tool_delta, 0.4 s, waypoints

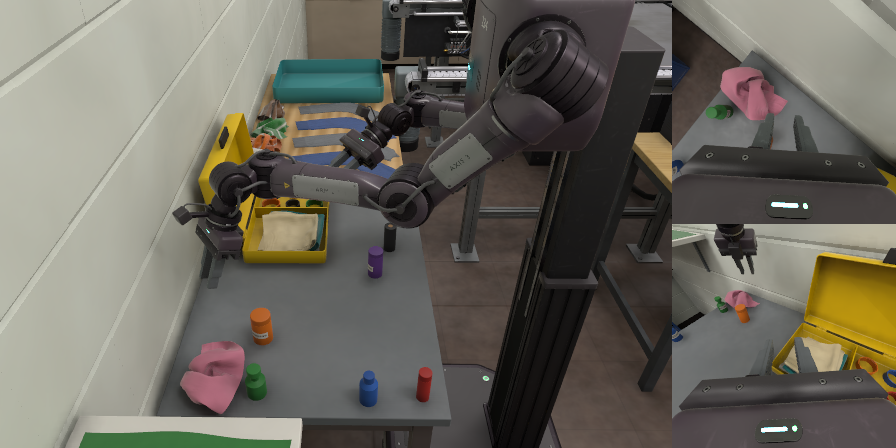R -17 676 1141, -74 46 -48, -56 -5 83, 30. L -268 721 816, -30 93 -22, -55 3 84, 28. Base. Camera 905, -1 59 81, 100 2 0

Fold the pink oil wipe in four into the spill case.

R421494538501505506500 L482502616502499488500 B500500500
